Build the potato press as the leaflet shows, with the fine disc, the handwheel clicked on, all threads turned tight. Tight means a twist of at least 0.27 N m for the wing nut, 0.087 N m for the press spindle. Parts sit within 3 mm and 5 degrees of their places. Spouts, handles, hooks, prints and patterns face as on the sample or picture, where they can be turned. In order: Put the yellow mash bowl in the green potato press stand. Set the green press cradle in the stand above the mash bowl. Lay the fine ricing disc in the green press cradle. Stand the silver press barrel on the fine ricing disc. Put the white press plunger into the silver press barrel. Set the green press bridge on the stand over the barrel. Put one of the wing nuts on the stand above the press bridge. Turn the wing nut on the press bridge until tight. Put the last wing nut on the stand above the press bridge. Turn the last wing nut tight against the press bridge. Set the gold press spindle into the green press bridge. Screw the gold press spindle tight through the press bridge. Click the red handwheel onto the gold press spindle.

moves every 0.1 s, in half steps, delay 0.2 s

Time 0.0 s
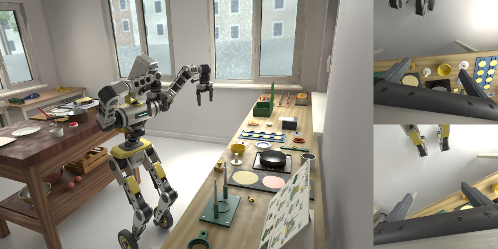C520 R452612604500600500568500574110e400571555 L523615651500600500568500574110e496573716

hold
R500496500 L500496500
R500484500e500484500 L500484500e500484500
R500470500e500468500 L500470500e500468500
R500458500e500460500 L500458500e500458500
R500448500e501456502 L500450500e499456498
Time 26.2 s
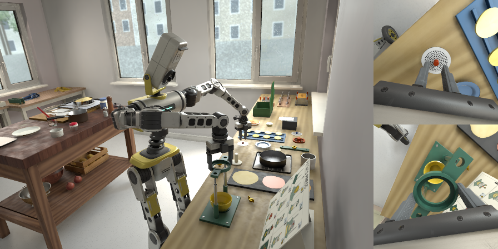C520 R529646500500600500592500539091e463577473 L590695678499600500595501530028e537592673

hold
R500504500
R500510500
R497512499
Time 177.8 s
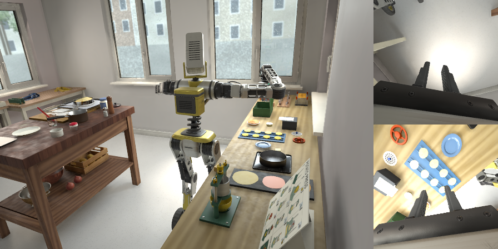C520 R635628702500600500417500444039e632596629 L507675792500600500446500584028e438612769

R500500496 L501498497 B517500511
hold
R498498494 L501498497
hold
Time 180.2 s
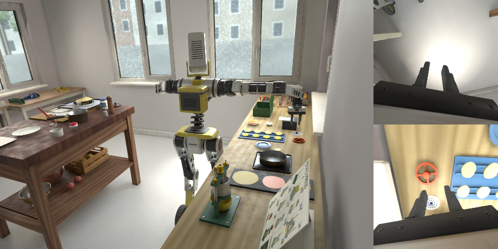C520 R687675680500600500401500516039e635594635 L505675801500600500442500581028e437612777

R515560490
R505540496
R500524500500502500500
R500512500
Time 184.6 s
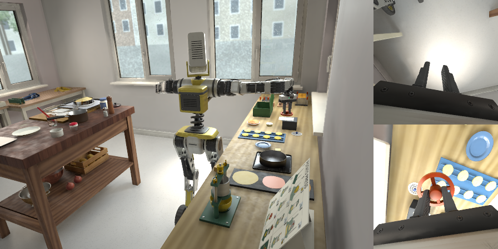C520 R669649687501600500402501481027e630589626 L505675801500600500442500581028e437612777

R436424534501466502500
R440430533501468502500
R450444525498472501500
R464458517498480501500
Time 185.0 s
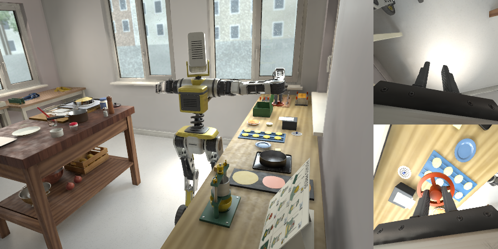C520 R654632694501600501410501456027e630589626 L505675801500600500442500581028e437612777

R482478509501490502500
hold
hold
R500500500
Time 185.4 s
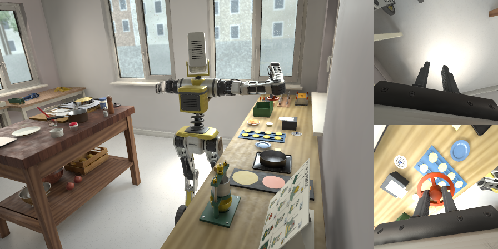C520 R648625697500600500417500445027e632590630 L505675801500600500442500581028e437612777

hold
B498500498
B492500491
B483500481
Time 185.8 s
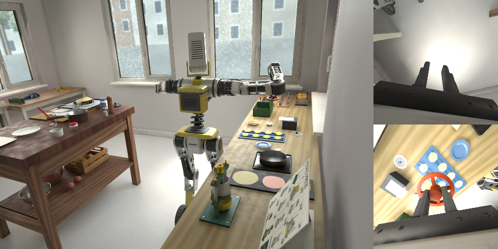C520 R648625697500600500417500445027e632590630 L505675801500600500442500582028e437612777

B475501471
R500500496 L501498497 B467501462
B460502454
R500500496 B453502447
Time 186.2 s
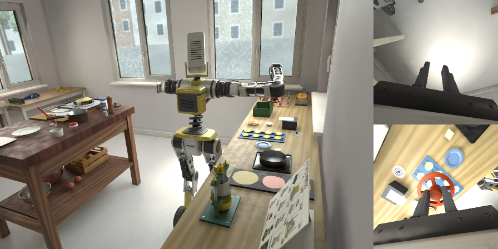C520 R645625680500600500413500451027e627590617 L510675794500600500448500585028e440612775

R499498496 L499498498 B447503440
B442503433
R497498499 B438504428
L502500499 B435505425
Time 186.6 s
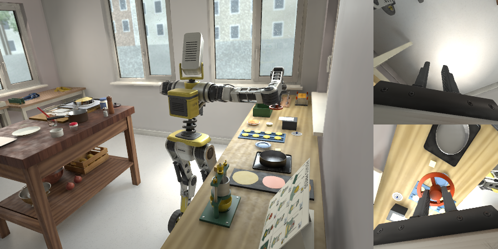C520 R634625637500600500406500466027e606590581 L520675773500600500463500593028e448612767

B433505423
B432505422
B432505422
B434505423
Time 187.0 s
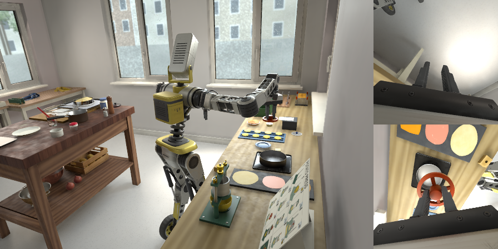C520 R607625584500600500401500489027e567590537 L528675743500600500486500599028e456612754

B436505425
B439504429
B443503434
R500500500498500501500 B448503440
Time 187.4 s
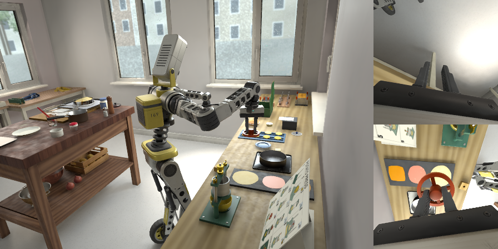C520 R568625539500600500401500513027e517590502 L529675711500600500510500600028e461612739

B454503447
R501498504 L499500503 B461502455
B468501463
B476500472
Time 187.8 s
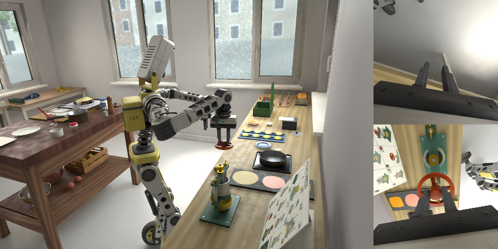C520 R531625512500600500405500531027e473590483 L524675688500600500527500596028e463612727

R503502501 L501502502 B484500482
B493500491
R503500503 L501502504
hold
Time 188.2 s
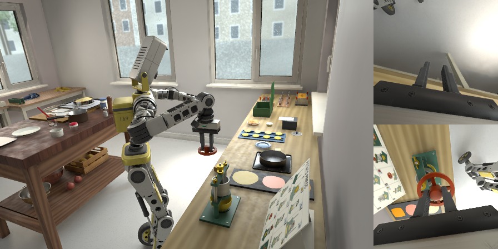C520 R515625502500600500407500538027e451590477 L520675679500600500534500594028e462612721

L500500500
hold
R500500500
hold
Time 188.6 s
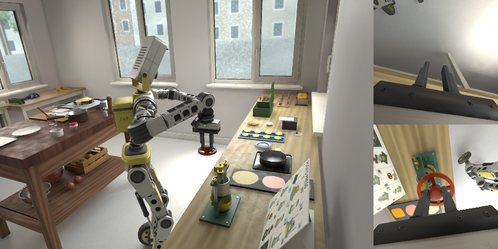C520 R515625502500600500407500538027e451590477 L521675679500600500535500594028e462612721

hold
R525502497
R548506491500502500500
R559522491500504500500
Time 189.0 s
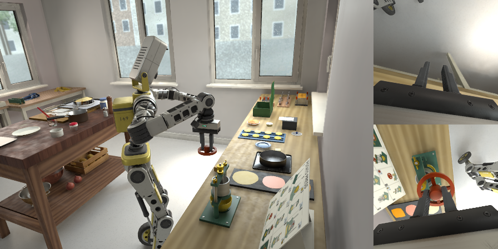C520 R516625502500600500407500538027e451590477 L521675679500600500535500594028e462612721

R556536490500504500500
R536542494
R514540497
R504528499
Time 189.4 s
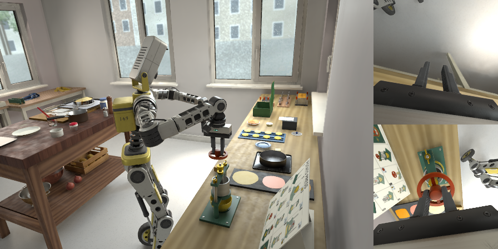C520 R528632500499600500408499540027e462594479 L521675679500600500535500594028e462612721

R500516500
R500508500
hold
hold
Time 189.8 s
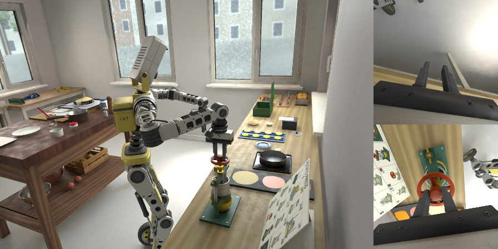C520 R529636500500600500408500540027e461594479 L521675679500600500535500594028e462612721

hold
hold
hold
hold
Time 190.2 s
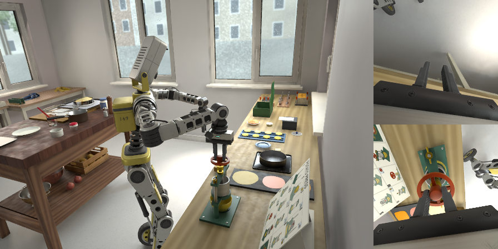C520 R529636500500600500408500540027e461594479 L521675679500600500535500594028e462612721

hold
R501504502
R501508502
R500512500
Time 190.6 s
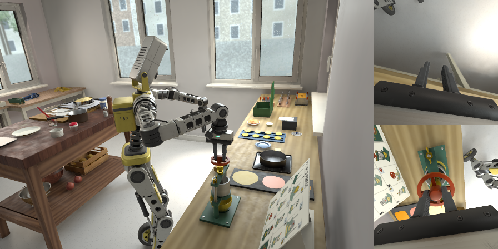C520 R529636500500600500408500540027e461594479 L521675679500600500535500594028e462612721

R500514500
R500514500
R500512500
R500508500
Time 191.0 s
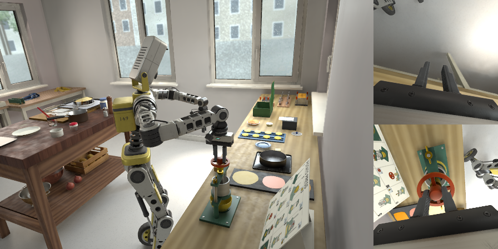C520 R529639500500600500408500540027e461594479 L521675679500600500535500594028e462612721

R500506500
R500504500
hold
hold
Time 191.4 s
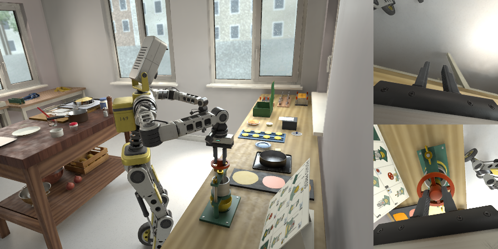C520 R529641500500600500408500540027e461594478 L521675679500600500535500594028e462612721

R500504500
R500510500
R500514500
R500520500
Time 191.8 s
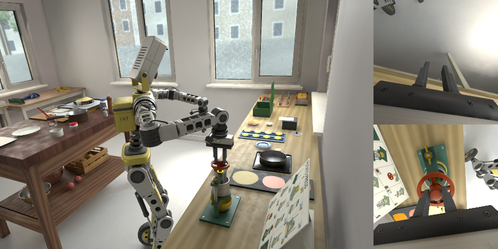C520 R529642500500600500408500540027e461594478 L521675679500600500535500594028e462612721

R500526500
R500532500
R500536500
R500538500501500502500
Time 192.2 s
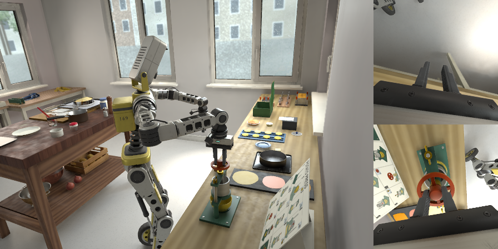C520 R529642500500600500408500540027e460594478 L520675679501600500535500594028e462612721

R500540500
hold
hold
R500528500
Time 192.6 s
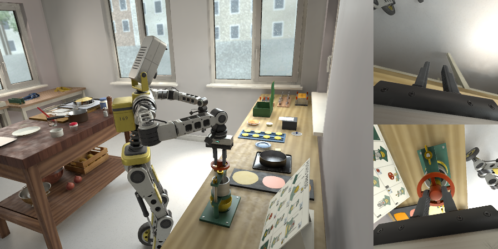C520 R529642500501600500409501540027e460594478 L520675679501600500535500594028e462612721

R500516500
R500506500
R500498500
R500496500
